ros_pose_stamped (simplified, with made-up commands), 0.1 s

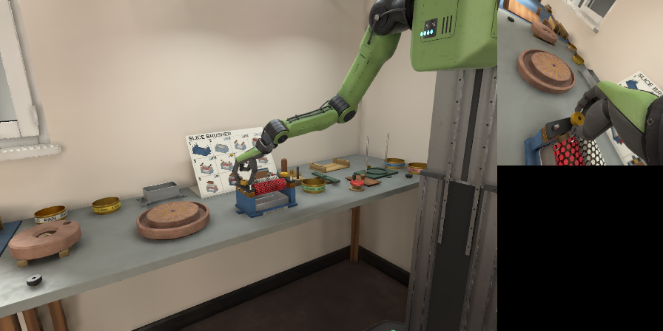R 428 -473 124, 4 -12 -99, 73 -67 11, 24, tips 14 29 124, 24 69 125, 6 68 125, -10 40 65. Base. Camera 829 452 438, -40 -88 -25, -90 42 -5
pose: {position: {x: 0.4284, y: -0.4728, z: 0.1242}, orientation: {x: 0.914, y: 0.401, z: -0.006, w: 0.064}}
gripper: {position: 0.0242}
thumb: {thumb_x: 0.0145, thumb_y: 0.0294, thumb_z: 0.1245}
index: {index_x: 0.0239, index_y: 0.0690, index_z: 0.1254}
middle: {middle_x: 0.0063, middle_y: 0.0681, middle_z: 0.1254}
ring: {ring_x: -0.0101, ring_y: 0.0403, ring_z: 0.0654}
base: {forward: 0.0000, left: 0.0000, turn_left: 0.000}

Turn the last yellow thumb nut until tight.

pose: {position: {x: 0.4294, y: -0.4734, z: 0.1239}, orientation: {x: 0.951, y: 0.308, z: -0.004, w: 0.030}}
gripper: {position: 0.0084}
thumb: {thumb_x: 0.0165, thumb_y: 0.0404, thumb_z: 0.1215}
index: {index_x: 0.0227, index_y: 0.0639, index_z: 0.1244}
middle: {middle_x: 0.0063, middle_y: 0.0611, middle_z: 0.1234}
ring: {ring_x: -0.0101, ring_y: 0.0402, ring_z: 0.0631}
base: {forward: -0.0001, left: 0.0000, turn_left: 0.000}
